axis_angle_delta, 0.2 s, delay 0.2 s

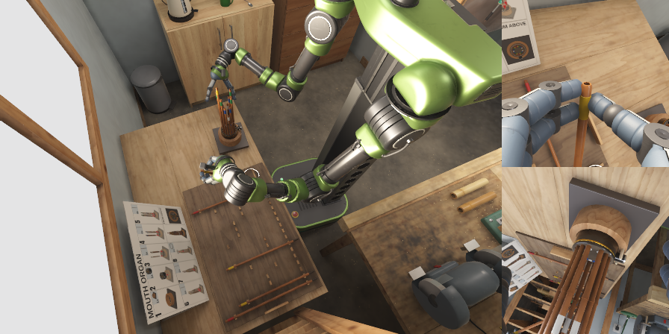R 464 -378 936, 18 66 -73, -90 -19 -39, 126, tips 0 -75 146, 12 74 147, -12 74 147. L 609 76 1081, 53 -43 -73, -38 -89 25, 3, tips 0 10 145, 12 -10 147, -12 -10 147. Base. Camera 559 502 1911, -12 -43 -90, -96 28 0

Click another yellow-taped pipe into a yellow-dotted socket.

right position: 0.0 0.0 0.0; thumb: 0.0 0.1 0.0; index: 0.0 0.0 0.0; middle: 0.0 0.0 0.0
left position: -2.3 -9.9 6.2; rotation: -0.39 -0.79 -0.47 17.3; gripper: 0.0; thumb: 0.0 -1.4 -0.6; index: 0.0 1.1 -0.5; middle: 0.0 1.2 -0.6
base: 0.0 0.0 0.0
